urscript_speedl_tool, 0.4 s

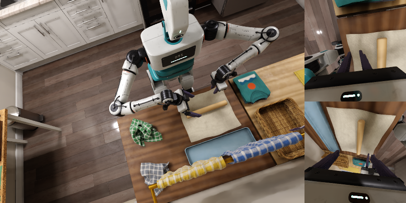R 132 987 321, 64 77 3, -20 13 97, 128. L 294 1133 485, 0 100 0, 31 0 -95, 33. Base. Camera 1976, -13 93 34, 99 14 0

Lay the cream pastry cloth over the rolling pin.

speedl(in_tool([0.092, 0.150, 0.052, -0.34, 0.83, -0.04]), a=5) # right
rq_move(0) # right
speedl(in_tool([0.000, 0.000, 0.000, 0.00, 0.00, 0.00]), a=5) # left
rq_move(189) # left
set_base([0.000, 0.000, 0.000])
